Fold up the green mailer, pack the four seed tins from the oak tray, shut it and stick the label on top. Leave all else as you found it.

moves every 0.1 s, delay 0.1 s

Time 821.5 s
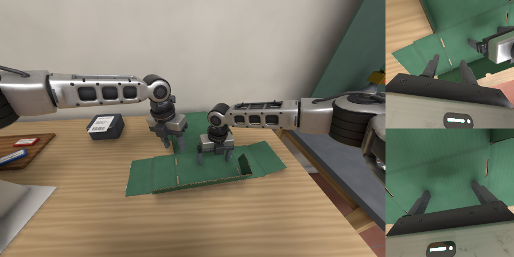C538 R520617350500600500598500518100e577539312 L483591339513599500587489452050e413523301

L487501442503533506500e480492488
L488504442503533506500e483492489
L490511445503533506500
L492518450503532506500
L496523462502528506500
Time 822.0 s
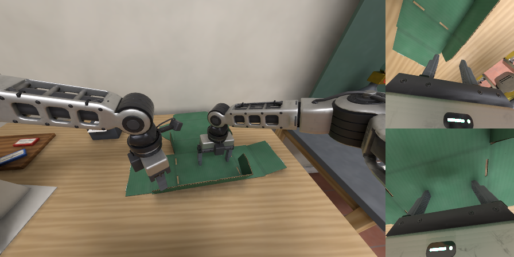C538 R520617350500600500598500518100e577539312 L476594308503600503543502410050e406521297

L499524475501521504500
L500516488500512502500
hold
hold
hold
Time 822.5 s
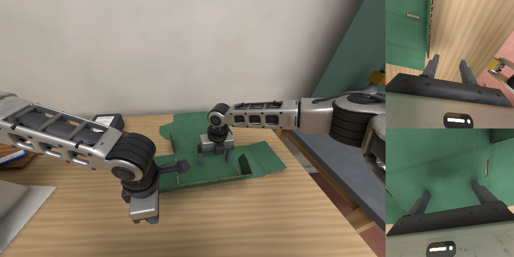C538 R520617350500600500598500518100e577539312 L476601299499600505518505402050e408524298

hold
hold
L501500501
hold
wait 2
R500515500 L500523501504500501525
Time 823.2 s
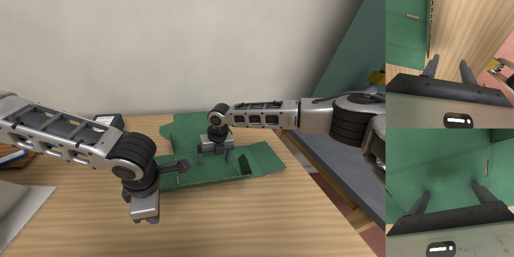C538 R520617350500600500598500518100e577539312 L476601298499600505518505402050e408523299

R500517500 L500542502508500502540
R500518500 L497535513509500501500e509516506
R500520500 L494518527508500501500
L494515537
L502505538
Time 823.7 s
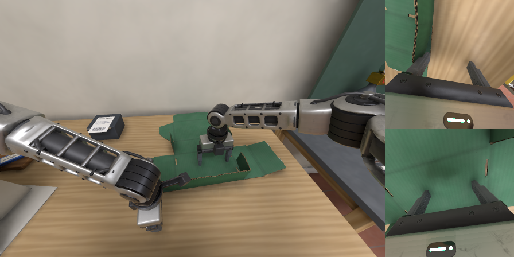C538 R520617350500600500598500518100e577539313 L474614308496598519518520404090e411530301

L512500534
R499520500 L520500527
R500520500 L529499516497500500500
L533499507494500499497
L534499504491500498500
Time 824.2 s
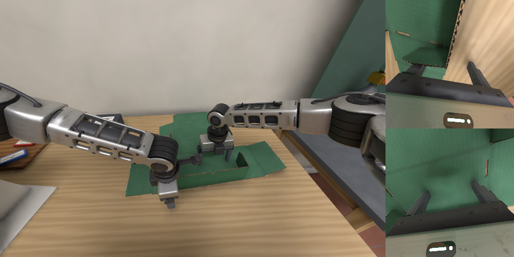C538 R520617350500600500598500518100e577539313 L486614319497599515518515403088e422531306

L532498503490500498481
L528498504491500498500e523502505
Re498508500 L523501505492500498468
L515501510
L506501512
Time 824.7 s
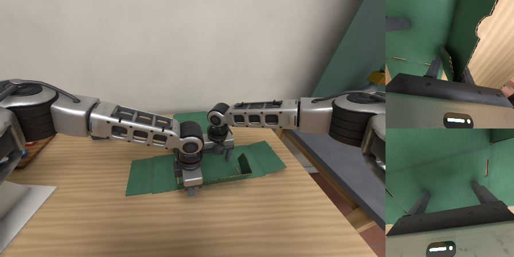C538 R520617350500600500598500518100e577539313 L499612321500600500519500402038e432533309

L501502509
L500502505
hold
L500501502500500500490
L500501502500500500490
L500502502499500500490
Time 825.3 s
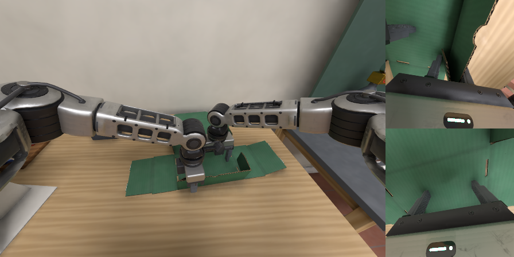C538 R520617350500600500598500518100e577538313 L500612323500600501519501402028e433533309

L499502502499500500490
L499502502499500500494
hold
L500500501499500500530
L499493501
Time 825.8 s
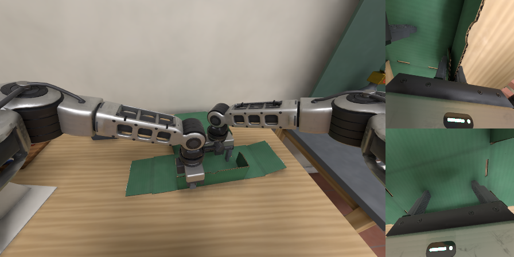C538 R520617350500600500598500518100e577538313 L500612323500600501519501402015e433533309

L498483501
L496469504
L493460508499499500540
L485464520499498500540
L478476530499497500535
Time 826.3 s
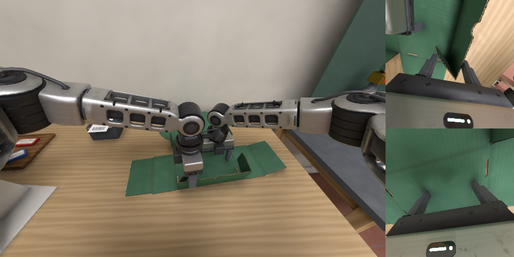C538 R520617350500600500598500518100e577538313 L498599324500600501519501402075e430527308

L475488539
L475498543500498500500e493499498
L478504546500498501500
L481506548500498501500
L485508549500498500500
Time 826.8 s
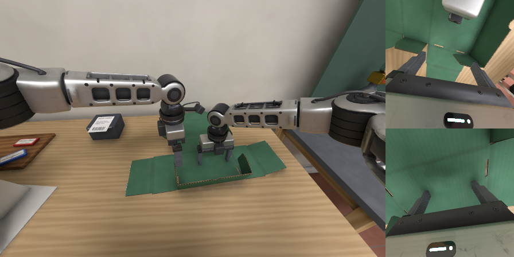C538 R520617350500600500598500518100e577538313 L484593346500600500524500403110e426526307

L487509548500498500500
L490509541
L493507532500499500500
L496505519
hold
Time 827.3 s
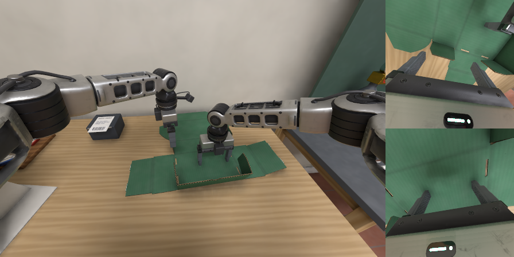C538 R520617350500600500598500518100e577538313 L478595366500600499527499404110e436532309

hold
hold
hold
hold
L500503503
hold
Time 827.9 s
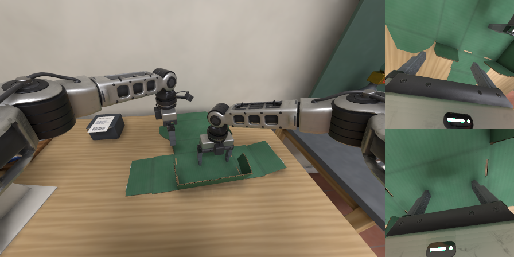C538 R520617350500600500598500518100e577538313 L478596367500600500527500404110e436532309

L500504503
L500503503500500500500
hold
L500502502
L500509502
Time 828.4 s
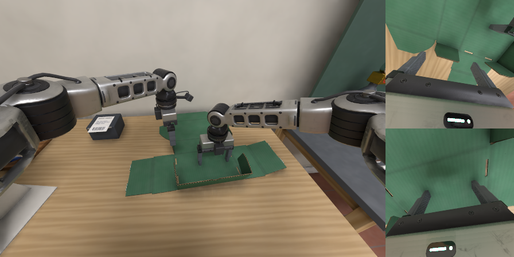C538 R520617350500600500598500518100e577538313 L478596367500600500527501404110e436532309

R500521500 L500520502e503505501
L501529502
L501531501
R500522500 L501525498498500500500
L501511493497500500500
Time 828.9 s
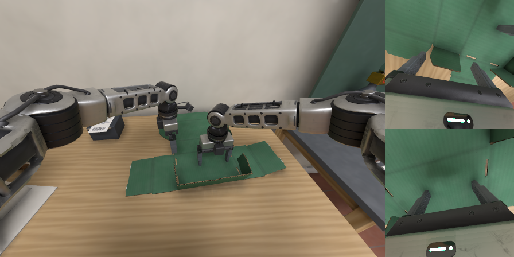C538 R520617350500600500598500518100e577539313 L478608367500600500527500404110e438537309

R500522501499501500500 L502498490495500499500
L501489491492500498500
R500522502500502501500 L503485487490501498500
L504482483489501499500
L505482478489500499500
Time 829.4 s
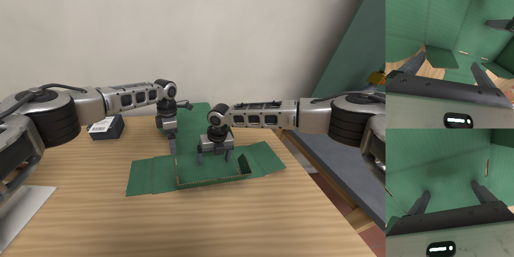C538 R520617350500600500598500517100e576539313 L479601360502599488526488404110e437536309

L506485474490500498500
Re498511500 L506491471492500499500e485492498
L506497469494501499500e483492497
L506503470
L505508473
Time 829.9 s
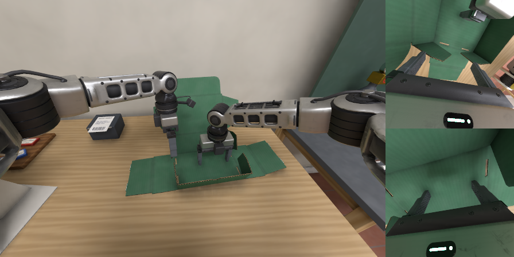C538 R520617351500600500598500517100e576539313 L481594348504598481526481405110e430531308

R500522501 L504512477497500500500
R500522501499501500500 L503515482500500501500
R500522500499500500500 L502518487504500501500
L501520494507500501500
R500522500500499500500 L499519500507501502500
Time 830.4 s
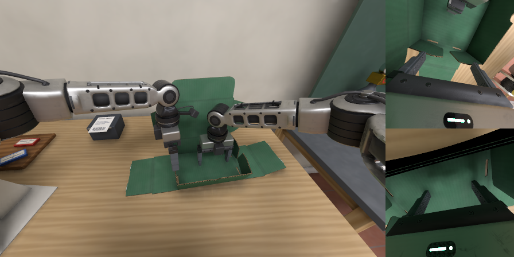C538 R520617351500600500598500517100e576539313 L483597338502599490527490404109e423530307

L498519505504501502500
L498522506503500502483
L497524505503500502500
L497525503502501502460
L498522500500501502469
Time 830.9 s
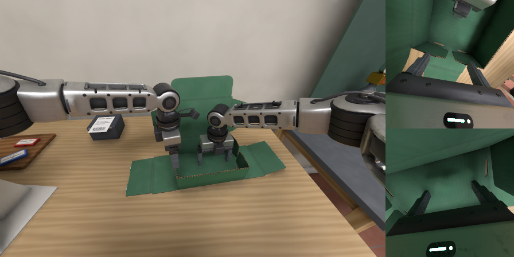C538 R520617351500600500598500517100e576539313 L483598341501600501527500404075e422529306

hold
L498517502499500501500
hold
hold
L500503503499500500500
hold
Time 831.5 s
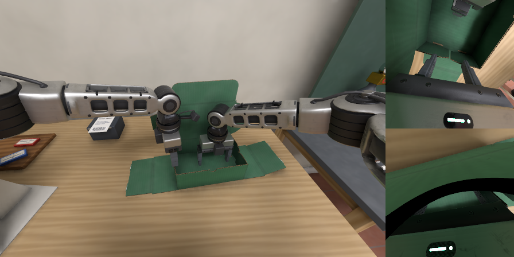C538 R520617351500600500598500517100e576539313 L483599341500600500527500404060e422529306

hold
hold
L500502502
hold
hold
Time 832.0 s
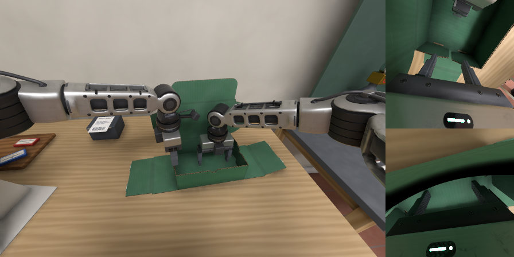C538 R520617351500600500598500517100e576538313 L483598341500600500527500404060e422529306

hold
hold
L500502502
hold
hold
hold
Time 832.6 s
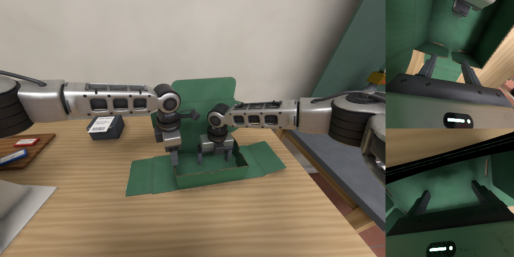C538 R520617351500600500598500517100e576538313 L483598341500600500527500404060e422529306

R501505500 L498511502500500500505
R502487500 L497519501
R504464501 L496520500499500501500
R506449503
R516451505e517473493
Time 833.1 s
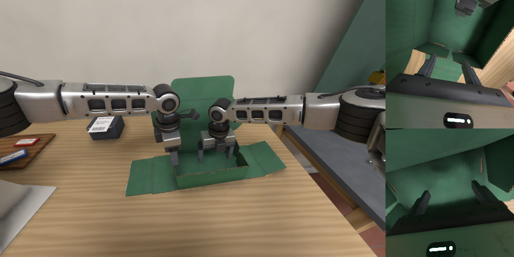C538 R521606350500600500598500518100e580532312 L483598341501600503526502404062e421529306

R528459507499500500460e523477489
R542475509499500500460e527487487
R551491510499500500460e531496484
R555499511499500500460e530499483
R556501512499500500460
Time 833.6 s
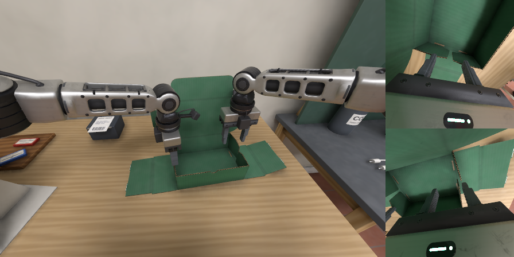C538 R542591354499600500598501518037e595525304 L483598341501600503526502404062e421529305

R556502512500500500478
R555504511
R555507511
R554511511
R548522510e509507492
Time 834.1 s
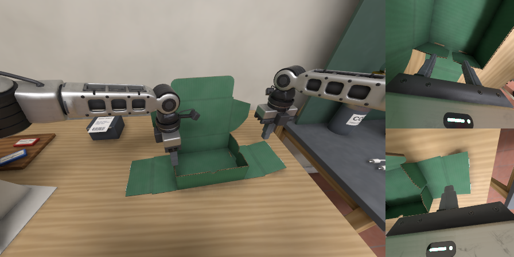C538 R572592359499600500598501518000e607529296 L483598341501600503526502404062e421529306

R540533509
R525537506
R512534503
R503521503
hold
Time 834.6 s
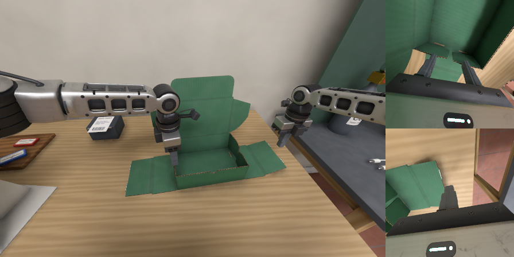C538 R587606362499600500598501518000e607534295 L483598341501600503526502404062e421529305

hold
hold
hold
hold
R501503503
hold
